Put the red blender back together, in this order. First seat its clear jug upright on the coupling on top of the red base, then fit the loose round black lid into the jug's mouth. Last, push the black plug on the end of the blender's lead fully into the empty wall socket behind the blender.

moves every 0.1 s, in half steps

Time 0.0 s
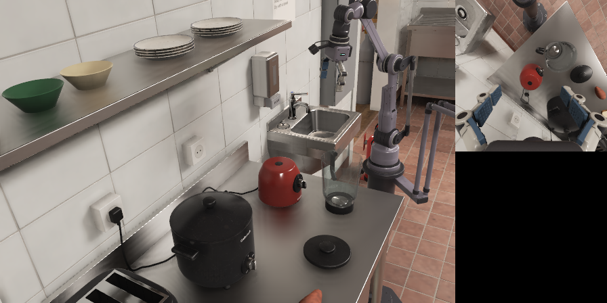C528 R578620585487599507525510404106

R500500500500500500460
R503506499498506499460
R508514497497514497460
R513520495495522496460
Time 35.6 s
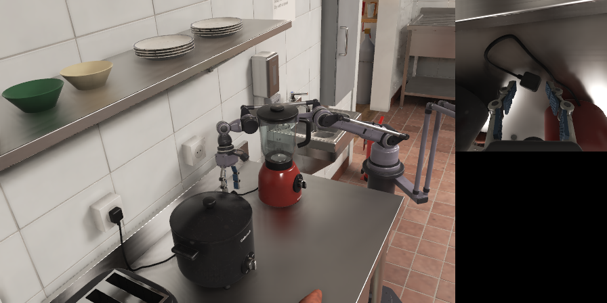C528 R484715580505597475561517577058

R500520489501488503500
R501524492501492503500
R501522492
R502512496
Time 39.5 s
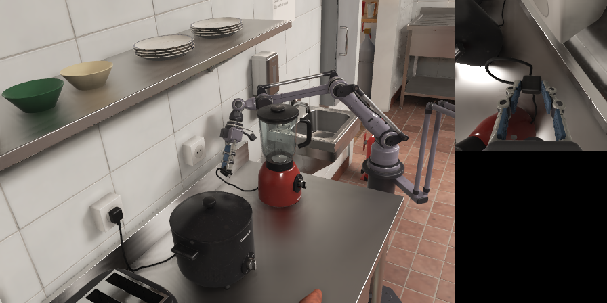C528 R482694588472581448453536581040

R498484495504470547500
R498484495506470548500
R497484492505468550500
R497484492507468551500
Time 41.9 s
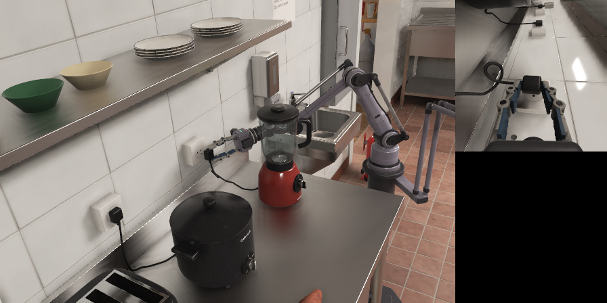C528 R472675582411511456488401498040

hold
hold
R494496500506498502500
R487494501508498506500
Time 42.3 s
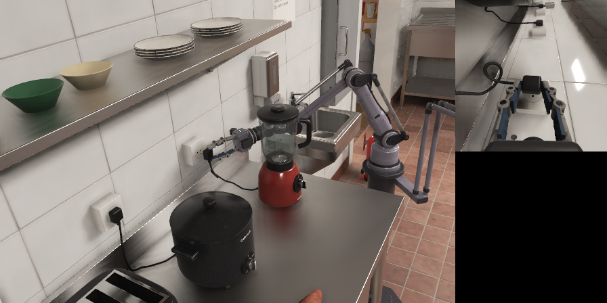C528 R471675582411512455489401495040

R488496504
R492498503
R491500505
R489500506
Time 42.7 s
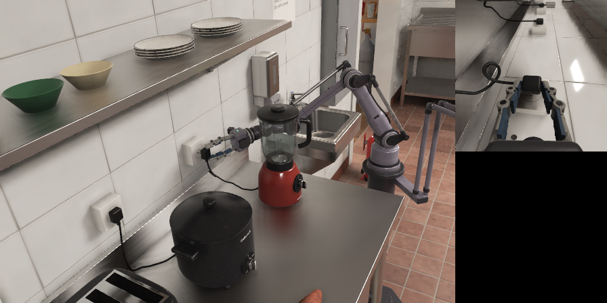C528 R469675583411511455491401494040

R489498506502500501500
R488498508
R487498510499502502500
R484498513
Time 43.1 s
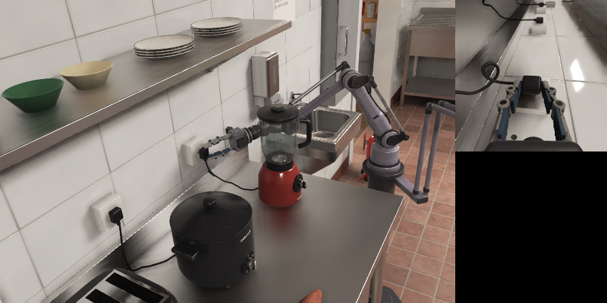C528 R468675583411511455491401494039

R486498514502504501500
R482500517502506501500
R482500518502508501500
R482498518502508501500
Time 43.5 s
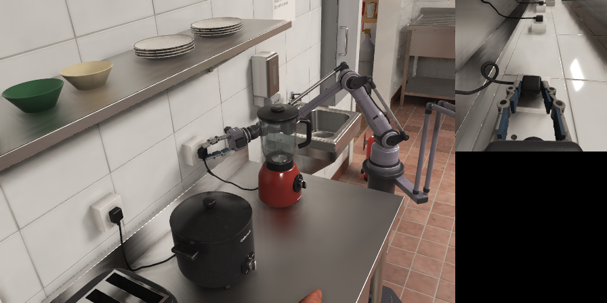C528 R466675584411510455491401495039

R480498522
R477498525502510501500
R473498528502512501500
R472498532502514501500
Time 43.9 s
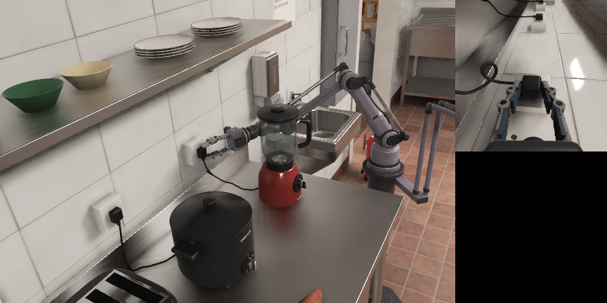C528 R465675585411510456491401495039

R474498531
R478498528
R483498521503508499500
R490498513503504499500
R495498507502500501500
R500500500502498501500
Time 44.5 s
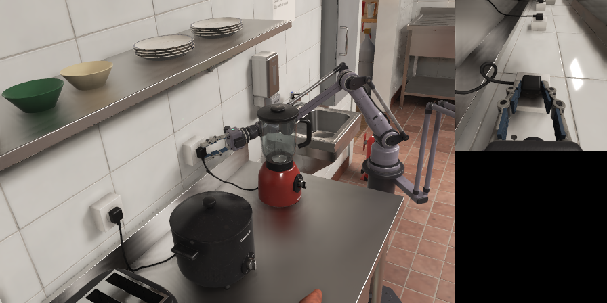C528 R465675585411510456492401494039

R503498499
R503498499501498498500
hold
hold
R503500499503498499524
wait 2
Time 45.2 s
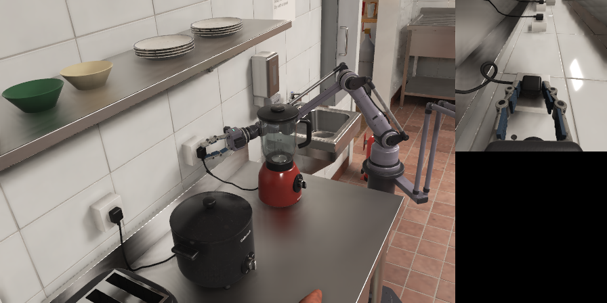C528 R465675585411510455492401494051

R500500500
R502500501
R513500512
R524500525
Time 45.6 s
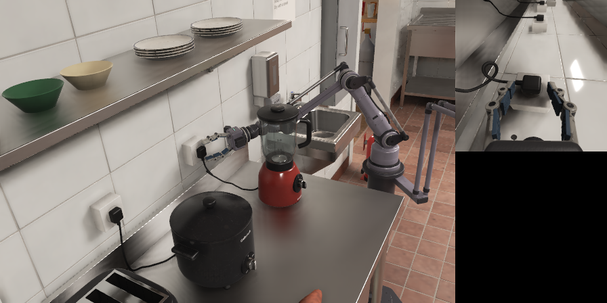C528 R467674586411511455491401493063

R539500538
R551500549
R562500560
R571500568501500498500
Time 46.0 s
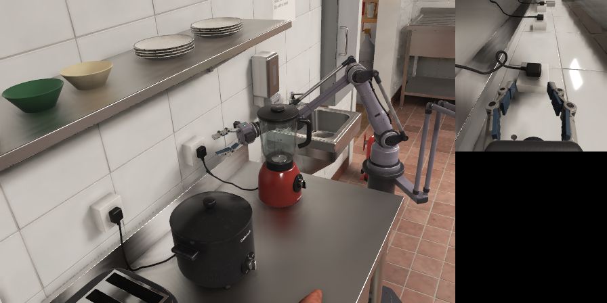C528 R477675597411511455491401493063

R582504564505502493500
R589506552511504489500
R597512538519506486500
R600518524522506483500
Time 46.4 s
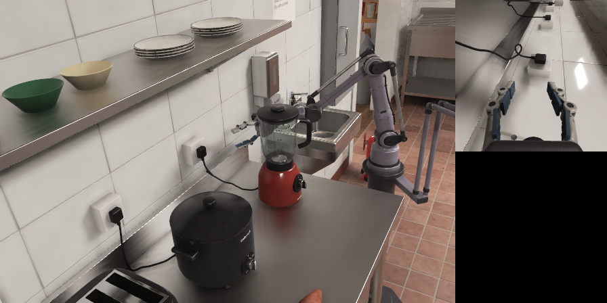C528 R497676608411520459484402486063

R603520519525508482500
R601522518527508483500
R603524517527508483500
R602524514526510485500
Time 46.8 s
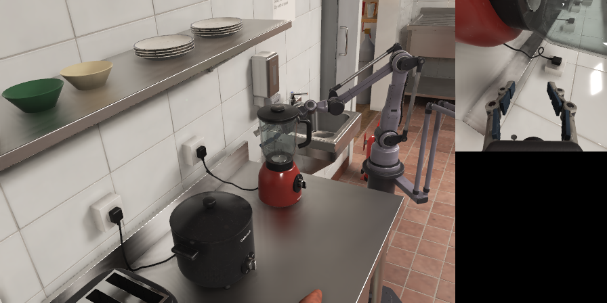C528 R520681612413539470470410469063

R602524510527508487500
R604524504526504489500
R602526494526502489500
R600528483526498489500
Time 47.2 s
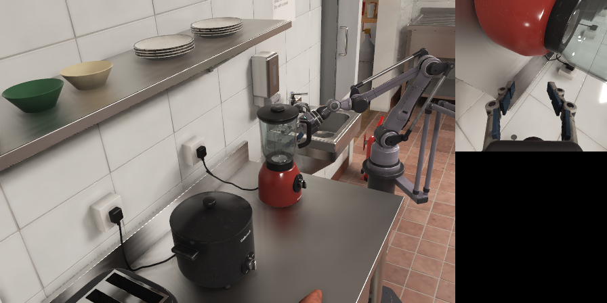C528 R543686613416551483461421453063

R597530469524492488500
R590534455525488487500
R577538439524486484500
R567536428520486482500
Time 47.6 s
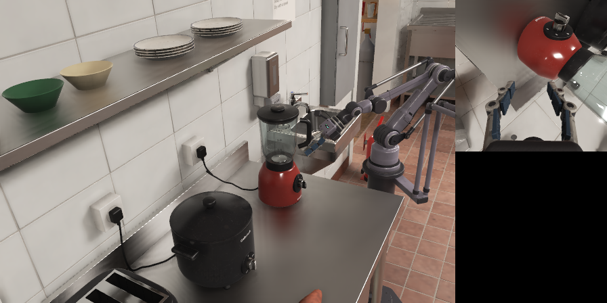C528 R563694604423562487458435436063

R551526424521490485500
R536516422522492488500
R522500416523496492500
R508486408527500498500
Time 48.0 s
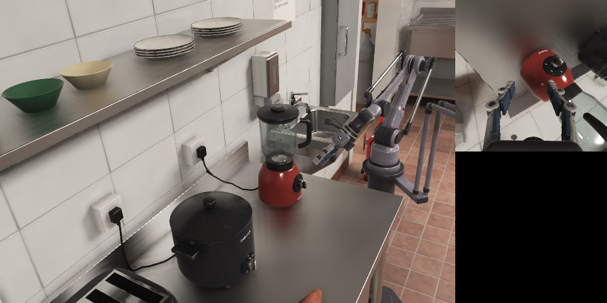C528 R572697587429570495457450424063

R492474404529504503500
R474466405527506507500
R459464410527506509500
R446468417527508507500
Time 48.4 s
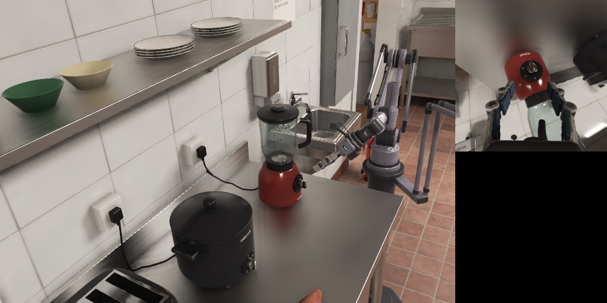C528 R567690566425565512456465417063

R431474426528508505500
R419480434528508505500
R414488447529508503500
R415496460528508501500
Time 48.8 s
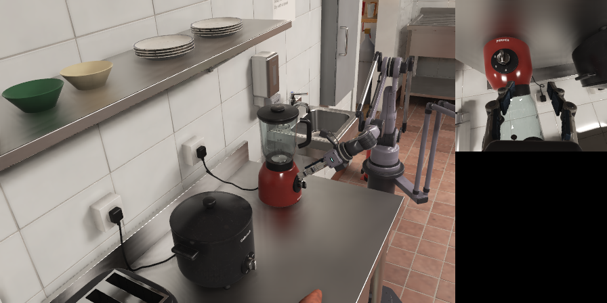C528 R550686552425558531451483414063

R419502475524508499500
R428504490520506498500
R444506501514504497500
R462504508510504498500
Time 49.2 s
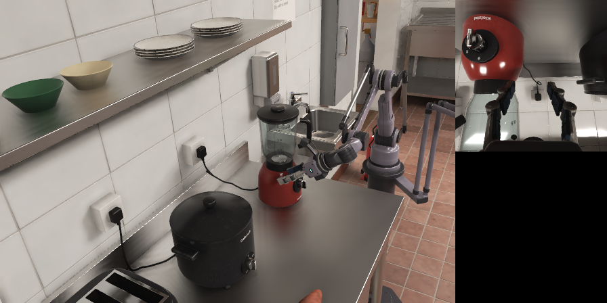C528 R534686549428554544446497416063

R476502510
R489502506502500501500
R497502503
R499500502500500500500
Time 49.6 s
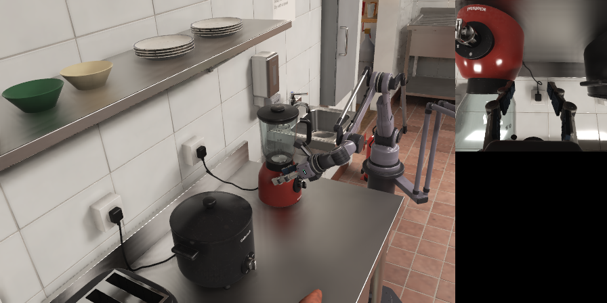C528 R531687550429553546446500416063

hold
hold
hold
R500500504
R499500508
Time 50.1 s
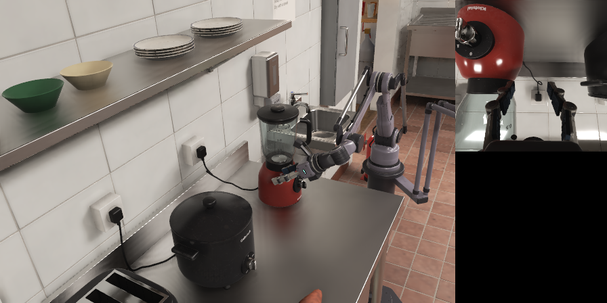C528 R531687551429553546445500416063

R498502510
R497502512
R497500512
R498500510
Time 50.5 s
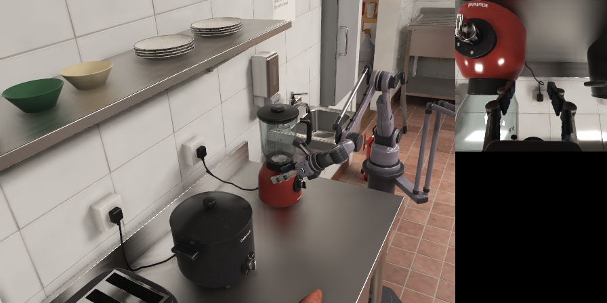C528 R530687553429553546445500416063

R498502510
R499502508
R499500508
R499500508
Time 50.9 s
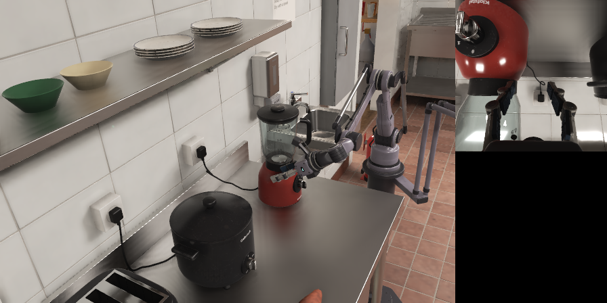C528 R530687555429553546446500416063

R499500508
R501500509
R500500511
R499500508
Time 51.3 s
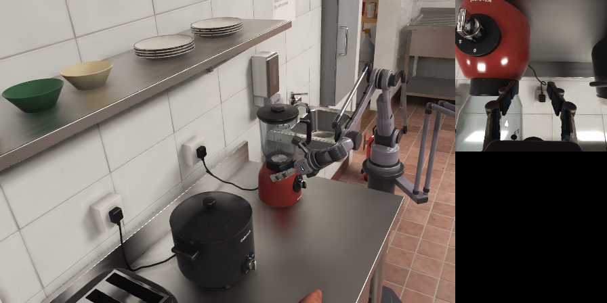C528 R530687557429553546446500416063

hold
R499500502
hold
hold
hold
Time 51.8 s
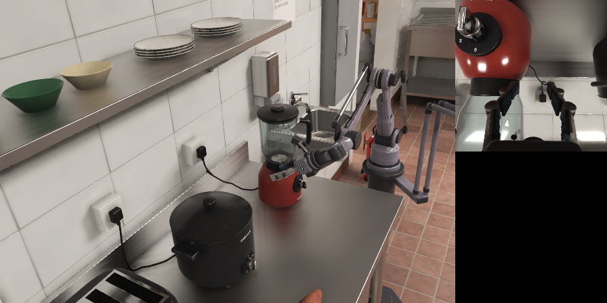C528 R530687557429553546445500416062

R498500504
R500500506
R500500506
R500500504
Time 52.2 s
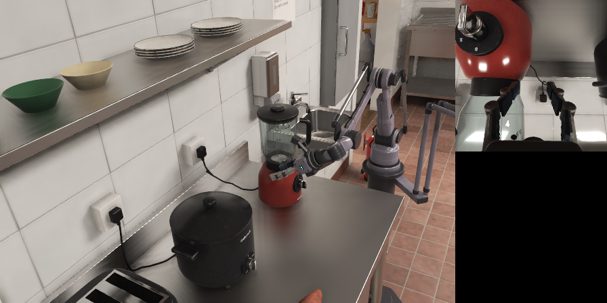C528 R530687558429553546445500416062

R498500504
R498500504
hold
hold
R499500502
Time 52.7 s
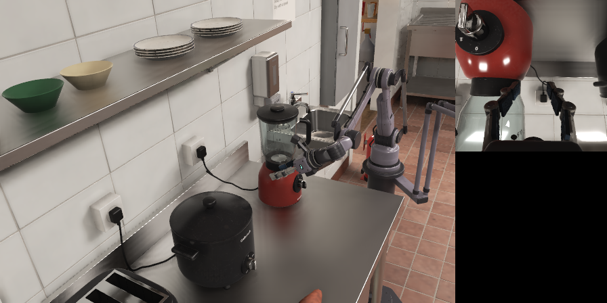C528 R530687559429553546445500416062

R500500504
R500500506
R500500506
R500500506
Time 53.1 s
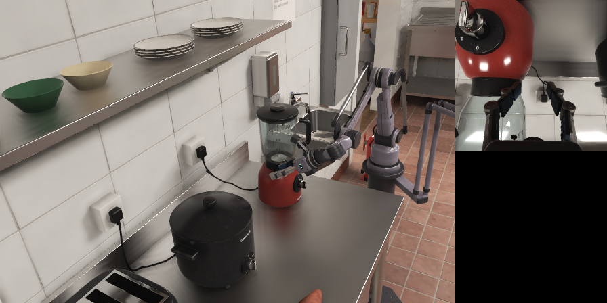C528 R530687560429553546445500416061

R500500504
hold
hold
hold
R500500504
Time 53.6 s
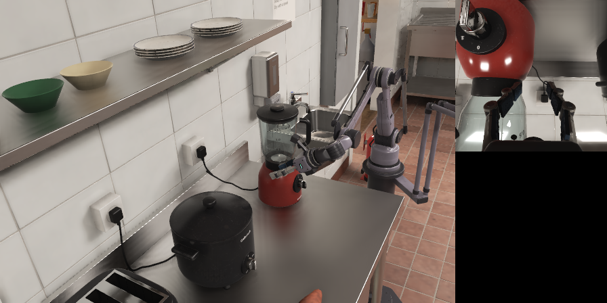C528 R530687560429553546445500416061

R501500507
R501500509
R500500506
hold
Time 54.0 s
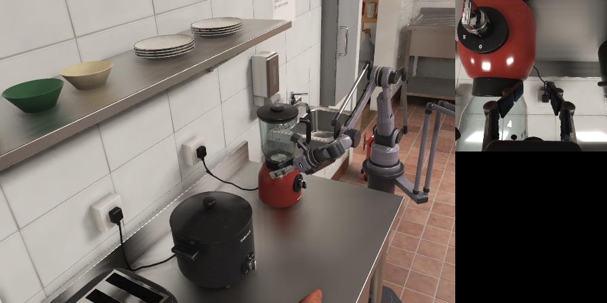C528 R530687562429553546446500416061

hold
R502500486
R504498465
R512494449
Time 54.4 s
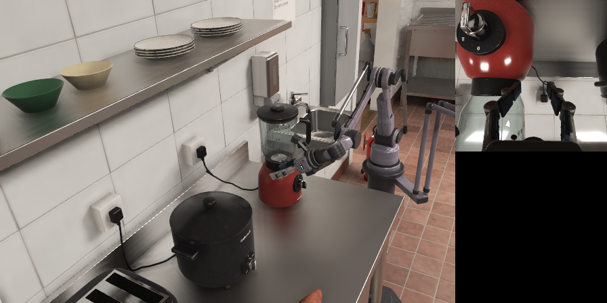C528 R530687558429553546445500416062

R522486442
R537474435
R552466433
R555462434
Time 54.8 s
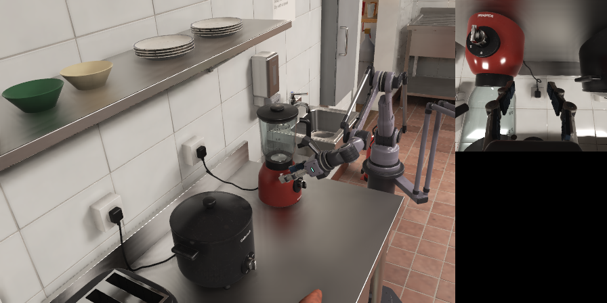C528 R538682544429553546445500416063

R552464437
R544470447
R530478463
R517488481
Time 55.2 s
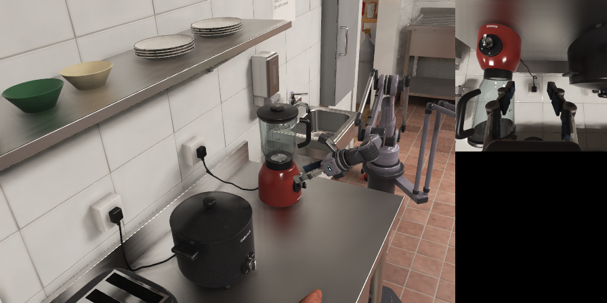C528 R548675533429553546445500416063

hold
hold
hold
hold
